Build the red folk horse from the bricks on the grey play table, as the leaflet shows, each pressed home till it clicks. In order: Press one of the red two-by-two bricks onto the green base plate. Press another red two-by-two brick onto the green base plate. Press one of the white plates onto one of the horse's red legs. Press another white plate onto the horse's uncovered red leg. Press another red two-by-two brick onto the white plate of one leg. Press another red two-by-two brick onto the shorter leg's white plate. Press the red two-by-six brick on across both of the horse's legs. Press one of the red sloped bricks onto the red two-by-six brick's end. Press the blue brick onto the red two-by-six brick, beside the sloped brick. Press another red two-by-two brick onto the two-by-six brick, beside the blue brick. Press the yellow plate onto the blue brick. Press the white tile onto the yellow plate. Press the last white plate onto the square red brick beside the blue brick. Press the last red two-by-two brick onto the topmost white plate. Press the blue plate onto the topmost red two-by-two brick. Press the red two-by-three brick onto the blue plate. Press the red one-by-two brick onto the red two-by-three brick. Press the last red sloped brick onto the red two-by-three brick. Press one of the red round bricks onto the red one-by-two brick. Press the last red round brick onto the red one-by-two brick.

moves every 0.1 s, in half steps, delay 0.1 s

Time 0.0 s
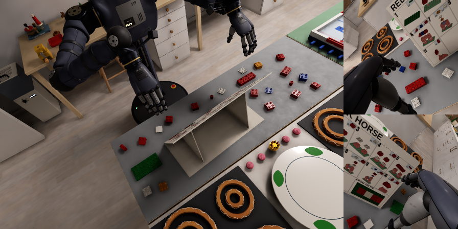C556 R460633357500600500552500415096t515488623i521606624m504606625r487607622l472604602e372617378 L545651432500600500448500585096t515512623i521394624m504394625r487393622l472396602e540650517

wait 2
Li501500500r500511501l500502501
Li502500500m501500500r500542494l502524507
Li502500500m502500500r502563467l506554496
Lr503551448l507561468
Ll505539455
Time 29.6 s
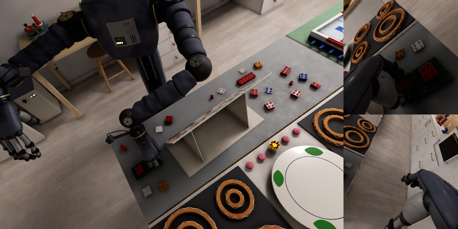C556 R371617317500600500530500404096t515488623i521606624m504606625r487607622l472604602e315611387 L442694322500600499447500585025t515475625i524435625m506435625r490457556l478458551e499625378

L500506500t503471490i498514495m500513495
L500502500t501490498i499505499m500505499
Lt500501500i500499500m500499500
L500500500t500502500i500498500m500498500
L500498502t500503500i500497500m500497500
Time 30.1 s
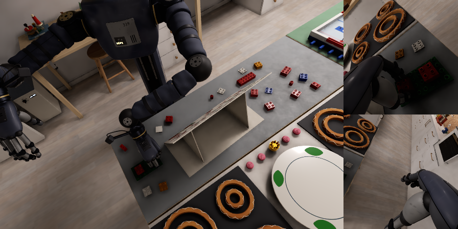C556 R371617317500600500530500404096t515488623i521606624m504606625r487607622l472604602e315611387 L442693322500600500447500585029t515477625i524434626m506433625r490457556l478458551e499624378

L500496502t500503500i500496500m500496500e500490498
L500484500t500508500i500491500m500490500r500501502l501502502
L498470500t500505500m500492500r500502506l500501503
L500462500r500501504l501502506
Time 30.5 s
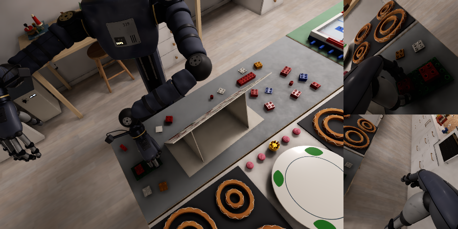C556 R371617317500600500530500404096t515488623i521606624m504606625r487607622l472604602e315611387 L442691322500600500447500585041t515483625i524427626m506426625r490458557l478459552e500622378

L500460500
L500474500t500499500r500500502l500500503
Ll500500502
Lr500500502l500500502
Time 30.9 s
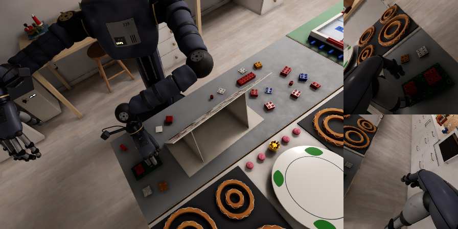C556 R371617317500600500530500404096t515488623i521606624m504606625r487607622l472604602e315611387 L442684322500600500447500585045t515483625i524423626m506423625r490459563l478460558e500619377

Lr500500502
hold
Lt500503500i499495501m500504498
Lt500512501i497486501m499520487r500501501
Lt500522500i495477500m499528471
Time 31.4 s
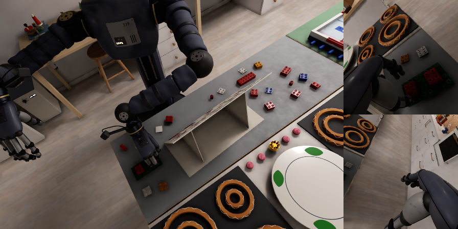C556 R371617317500600500530500404096t515488623i521606624m504606625r487607622l472604602e315611387 L442685322500600500447500585048t515487625i523417627m506430622r490459564l478460559e500619377

Lt500525498i494478497m500527458r500501501
Li494486497m501513464r500500501
Lt500509498m501505479
Lm500501492
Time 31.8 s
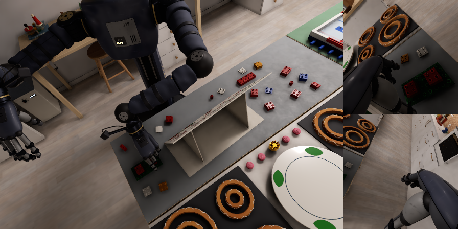C556 R371617317500600500530500404096t515488623i521606624m504606625r487607622l472604602e315611387 L442685322500600500447500585070t515511623i516396624m506456577r490460566l478460559e500619377

Li500498499
Lm500500499
Lt500496501i500504501
L499502492t500489502i499510501
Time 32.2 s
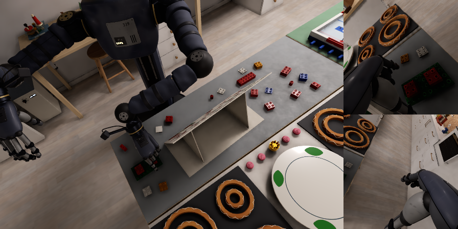C556 R371617317500600500530500404096t515488623i521606624m504606625r487607622l472604602e315611387 L442685322500600500447500585068t515511623i515399625m506457574r490460566l478460559e500619377

L498504484t500488501i499511500
L497504478500502500500t500488499i500506499
L496504474t500490494
L495508466500502500500t500489487i500506488
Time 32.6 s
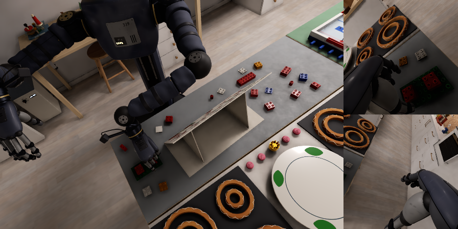C556 R371617317500600500530500404096t515488623i521606624m504606625r487607622l472604602e315611387 L441686316500600500448500585045t515494621i515411625m506457574r490460566l478460559e498620377

L494510458500504500500t501489484i501510483e479500497
L494510456498506500500t501490488i501510484e471500492
L494508454498506500500i500503492
L494510454500506500500i500503497
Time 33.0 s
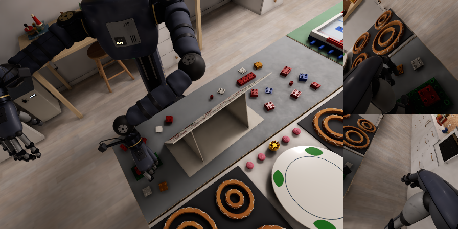C556 R371617317500600500530500404096t515488623i521606624m504606625r487607622l472604602e315611387 L440688308500600500451500587028t516483608i516422608m506457574r490460566l478460559e492621376

L494512454500504500500t500496498i501505498m500500499
L492512457500504500500t500500499i500502499m500499500
L493512461498504500500
L495512466498504500500i500499501m500500501
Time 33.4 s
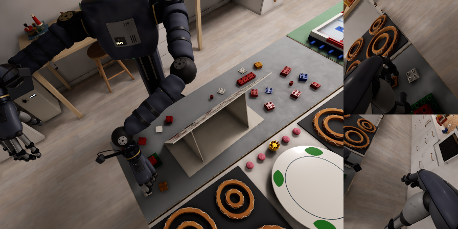C556 R371617317500600500530500404096t515488623i521606624m504606625r487607622l472604602e315611387 L438690298500600500454500589026t516481606i516425607m506456574r490460566l478460559e484623375

L496514470498504500500
L497514478
L498514488500502500500
L499512492
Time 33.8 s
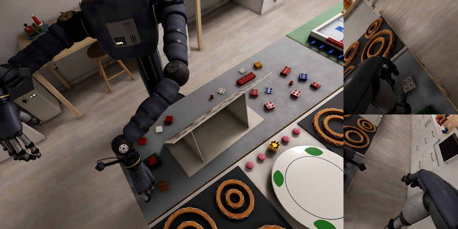C556 R371617317500600500530500404096t515488623i521606624m504606625r487607622l472604602e315611387 L437694293500600500456500590026t516482606i516425608m506456575r490460566l478460559e478626376

L499512496
hold
L500502500
hold
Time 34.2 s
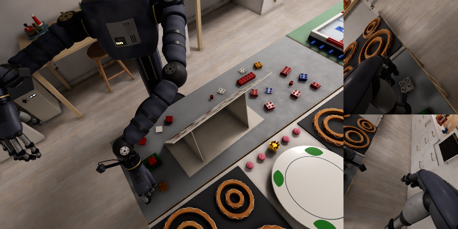C556 R371617317500600500530500404096t515488623i521606624m504606625r487607622l472604602e315611387 L437695293500600500456500590026t516482606i516425608m506456575r490460566l478460559e477627376

hold
L500510500
L500520498
L500524500
L500522500
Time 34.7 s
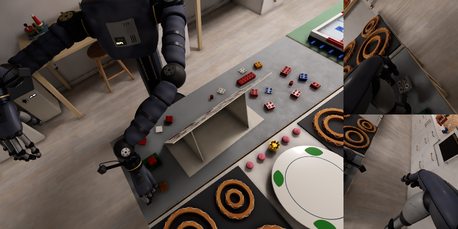C556 R371617317500600500530500404096t515488623i521606624m504606625r487607622l472604602e315611387 L437699292500600500456500590026t516482606i516425608m506456575r490460566l478460559e476629376

L500518500
L500512500
hold
L498500500500502500500
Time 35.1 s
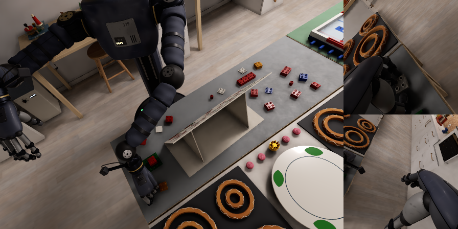C556 R371617317500600500530500404096t515488623i521606624m504606625r487607622l472604602e315611387 L437701292500600500456500590026t516482606i516425608m506456575r490460566l478460559e474631377

hold
hold
Lt500497500i500504500
Lt500496500i500505500
Lt501496500
